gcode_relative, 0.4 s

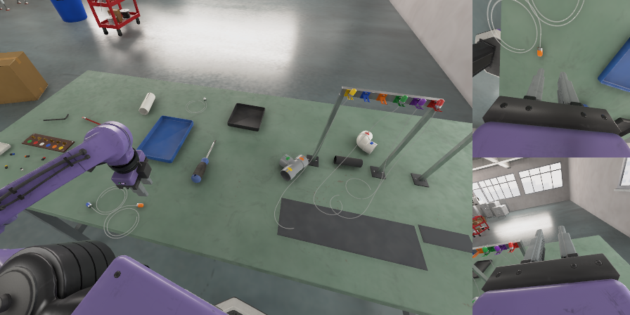R 676 -365 355, 98 18 0, 18 -98 0, 30. L 311 425 74, 6 1 -100, 93 36 6, 30. Base. Head 25 50. Camera 120 33 615, 58 27 -77, 42 -91 0

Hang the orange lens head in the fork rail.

T2 G91 G1 X-19.4 Y3.8 Z-2.1 A-0.6 B2.0 C2.7 S29.5
